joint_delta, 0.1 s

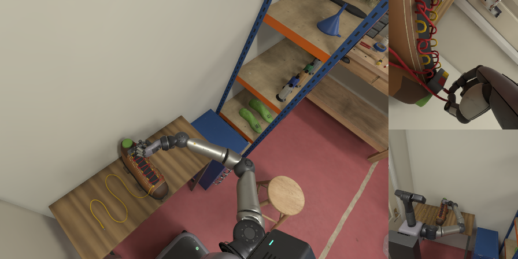R joints 66 57 115 90 145 32 29, 619 -100 226, 90 38 -19, -38 92 2, 0, tips 12 33 90, 16 45 92, 6 37 53, -8 36 47. Torso joints 783. Base. Camera 251 88 1043, 27 -46 -84, -68 -71 17

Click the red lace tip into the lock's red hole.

R484494508489513503486500t507524480i506477478m500501499r500500501 B500500500
